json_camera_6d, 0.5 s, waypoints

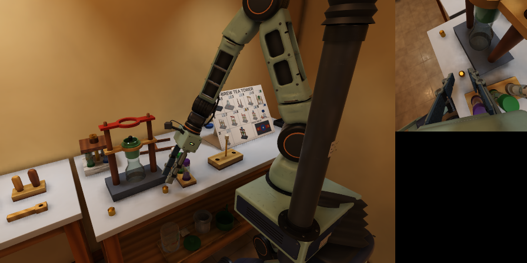R -106 156 799, -46 87 18, -37 -37 85, 42. Base. Camera 1278, -1 -92 -40
{"arm": {"position": [-0.106, 0.156, 0.799], "rotation": [-0.807, -0.319, -0.496, -0.375, -0.373, 0.849], "gripper": 0.042}, "base": [0.000, 0.000, 0.000]}

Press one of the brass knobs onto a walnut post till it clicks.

{"arm": {"position": [-0.110, 0.169, 0.801], "rotation": [-0.796, -0.337, -0.502, -0.379, -0.369, 0.849], "gripper": 0.042}, "base": [0.000, -0.001, 0.000]}
